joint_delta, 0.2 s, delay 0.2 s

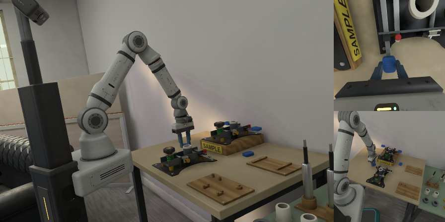R joints 22 34 120 -1 26 -88, 473 -173 49, 0 -1 -100, -92 39 0, 35. Torso joints 545. Base. Camera -601 -961 417, 77 63 -13, 61 -78 -14

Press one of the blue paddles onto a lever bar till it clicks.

R499490502500507500465 B500500500
